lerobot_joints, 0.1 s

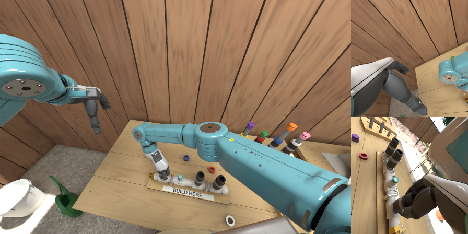R joints 69 -11 -97 46 95 -103 -145, 369 6 128, 0 0 -100, -91 -42 0, 35, tips 15 21 125, 22 70 126, 4 70 125. L joints 79 41 -51 127 59 -109 67, 441 173 439, 0 0 -100, -100 0 0, 96, tips 15 12 123, 21 -106 124, 4 -106 125. Torso joints 399. Base. Camera 122 -14 701, 72 -13 -68, -17 -98 0
{"right_j1.pos": 69.2, "right_j2.pos": -11.2, "right_j3.pos": -96.8, "right_j4.pos": 45.8, "right_j5.pos": 94.9, "right_j6.pos": -102.6, "right_j7.pos": -144.6, "right_grip.pos": 36, "right_thumb_x.pos": 14.8, "right_thumb_y.pos": 20.6, "right_thumb_z.pos": 124.7, "right_index_x.pos": 21.7, "right_index_y.pos": 70.3, "right_index_z.pos": 125.7, "right_middle_x.pos": 4.1, "right_middle_y.pos": 70.2, "right_middle_z.pos": 125.5, "left_j1.pos": 78.8, "left_j2.pos": 41.4, "left_j3.pos": -51.5, "left_j4.pos": 126.6, "left_j5.pos": 58.9, "left_j6.pos": -109.5, "left_j7.pos": 66.7, "left_grip.pos": 100, "left_thumb_x.pos": 15.2, "left_thumb_y.pos": 12.0, "left_thumb_z.pos": 123.1, "left_index_x.pos": 21.2, "left_index_y.pos": -105.7, "left_index_z.pos": 124.2, "left_middle_x.pos": 4.1, "left_middle_y.pos": -106.2, "left_middle_z.pos": 125.3, "t1.pos": 399.0, "forward.pos": 0.0, "left.pos": 0.0, "turn_left.pos": 0.0}

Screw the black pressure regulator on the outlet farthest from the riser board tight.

{"right_j1.pos": 68.5, "right_j2.pos": -5.9, "right_j3.pos": -93.6, "right_j4.pos": 49.6, "right_j5.pos": 99.8, "right_j6.pos": -96.9, "right_j7.pos": -129.6, "right_grip.pos": 21, "right_thumb_x.pos": 15.8, "right_thumb_y.pos": 26.6, "right_thumb_z.pos": 123.6, "right_index_x.pos": 20.7, "right_index_y.pos": 67.4, "right_index_z.pos": 124.7, "right_middle_x.pos": 4.1, "right_middle_y.pos": 69.0, "right_middle_z.pos": 125.3, "left_j1.pos": 78.8, "left_j2.pos": 41.4, "left_j3.pos": -51.5, "left_j4.pos": 126.5, "left_j5.pos": 58.9, "left_j6.pos": -109.5, "left_j7.pos": 66.6, "left_grip.pos": 100, "left_thumb_x.pos": 15.2, "left_thumb_y.pos": 12.0, "left_thumb_z.pos": 123.1, "left_index_x.pos": 21.2, "left_index_y.pos": -105.7, "left_index_z.pos": 124.2, "left_middle_x.pos": 4.1, "left_middle_y.pos": -106.2, "left_middle_z.pos": 125.3, "t1.pos": 398.6, "forward.pos": -0.2, "left.pos": -0.1, "turn_left.pos": 0.0}
